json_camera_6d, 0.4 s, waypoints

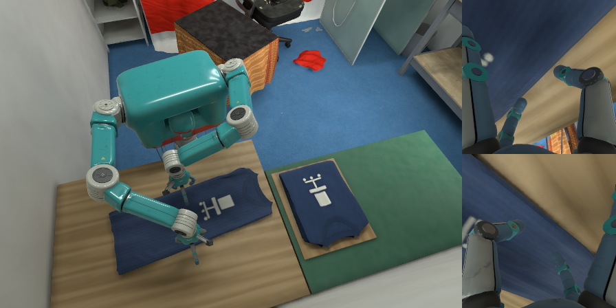R -154 329 1021, -2 51 86, -96 24 -17, 51, tips 0 -32 123, 96 0 109, 0 32 123, -96 0 108. L -209 136 1133, 1 50 86, -96 25 -14, 52, tips 0 33 123, 90 0 114, 0 -33 123, -96 0 109. Base. Camera 1132, 0 -50 -86
{"right": {"position": [-0.154, 0.329, 1.021], "rotation": [0.295, 0.824, -0.483, -0.955, 0.242, -0.171], "gripper": 0.051, "thumb": [0.000, -0.032, 0.123], "index": [0.096, 0.000, 0.109], "middle": [0.000, 0.032, 0.123], "ring": [-0.096, 0.000, 0.108]}, "left": {"position": [-0.209, 0.136, 1.133], "rotation": [0.284, 0.826, -0.486, -0.959, 0.250, -0.135], "gripper": 0.052, "thumb": [0.000, 0.033, 0.123], "index": [0.090, 0.000, 0.114], "middle": [0.000, -0.033, 0.123], "ring": [-0.096, 0.000, 0.109]}, "base": [0.000, 0.000, 0.000]}

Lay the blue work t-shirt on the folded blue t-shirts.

{"right": {"position": [-0.144, 0.355, 1.081], "rotation": [0.380, 0.799, -0.466, -0.925, 0.318, -0.209], "gripper": 0.051, "thumb": [0.000, -0.033, 0.122], "index": [0.096, 0.000, 0.108], "middle": [0.000, 0.033, 0.123], "ring": [-0.096, 0.000, 0.108]}, "left": {"position": [-0.221, 0.173, 1.186], "rotation": [0.365, 0.803, -0.472, -0.931, 0.317, -0.181], "gripper": 0.053, "thumb": [0.000, 0.033, 0.123], "index": [0.094, 0.000, 0.110], "middle": [0.000, -0.033, 0.123], "ring": [-0.096, 0.000, 0.108]}, "base": [0.000, 0.000, 0.000]}
